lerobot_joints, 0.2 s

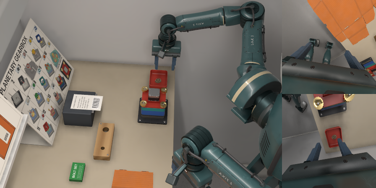R joints 66 137 -83 104 -75 77 -87, 90 -633 113, 0 -1 -100, 81 -59 0, 55. L joints 113 1 -88 79 112 -96 79, 410 -73 247, 0 0 -100, 0 -100 0, 110. Torso joints 320. Base. Camera 877 372 1268, -39 -58 -72, -84 54 2
{"right_j1.pos": 66.0, "right_j2.pos": 137.2, "right_j3.pos": -82.6, "right_j4.pos": 104.4, "right_j5.pos": -75.4, "right_j6.pos": 76.9, "right_j7.pos": -86.9, "right_grip.pos": 50, "left_j1.pos": 112.7, "left_j2.pos": 1.2, "left_j3.pos": -88.5, "left_j4.pos": 78.8, "left_j5.pos": 112.1, "left_j6.pos": -96.2, "left_j7.pos": 79.2, "left_grip.pos": 100, "t1.pos": 319.6, "forward.pos": 0.0, "left.pos": 0.0, "turn_left.pos": 0.0}

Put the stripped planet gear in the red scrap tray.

{"right_j1.pos": 64.4, "right_j2.pos": 140.8, "right_j3.pos": -76.7, "right_j4.pos": 107.7, "right_j5.pos": -72.3, "right_j6.pos": 81.1, "right_j7.pos": -85.8, "right_grip.pos": 55, "left_j1.pos": 112.7, "left_j2.pos": 1.2, "left_j3.pos": -88.5, "left_j4.pos": 78.8, "left_j5.pos": 112.1, "left_j6.pos": -96.2, "left_j7.pos": 79.3, "left_grip.pos": 100, "t1.pos": 319.4, "forward.pos": 0.1, "left.pos": -0.1, "turn_left.pos": 0.0}
